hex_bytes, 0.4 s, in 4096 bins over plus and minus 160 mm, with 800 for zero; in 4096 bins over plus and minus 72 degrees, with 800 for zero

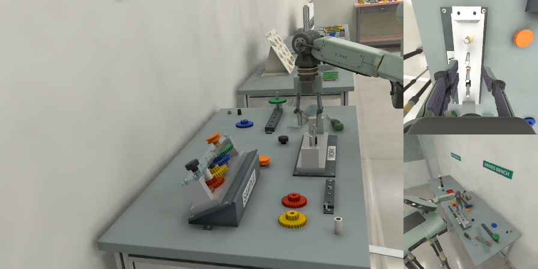R 302 424 1291, 0 100 0, -95 0 31, 46. Base. Camera 568, -4 32 95, 99 11 0

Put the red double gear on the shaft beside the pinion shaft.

CBB8618078008008009E6800800800
